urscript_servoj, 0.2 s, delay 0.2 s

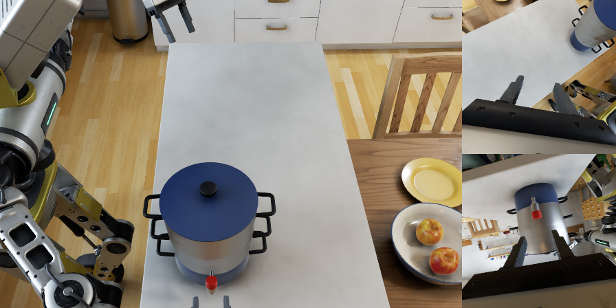R joints 76 50 -82 25 -28 112 -110, 491 -378 165, -5 94 -34, -100 -5 0, 50. L joints 12 107 13 112 126 -75 -19, 387 324 340, 39 -38 -84, -70 -72 0, 60. Torso joints 401. Base. Camera 534 -818 1083, -1 68 -73, 100 1 0
servoj([1.3179, 0.8669, -1.4258, 0.4435, -0.4834, 1.9537, -1.9190]) # right
rq_move(138) # right
servoj([0.2093, 1.8689, 0.2227, 1.9531, 2.1998, -1.3011, -0.3235]) # left
rq_move(115) # left
set_torso([0.401])
set_base([0.000, 0.000, 0.0000])

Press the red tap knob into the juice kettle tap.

servoj([1.3354, 0.8519, -1.4268, 0.4043, -0.4912, 1.9822, -1.9177]) # right
set_base([0.000, 0.000, -0.0001])
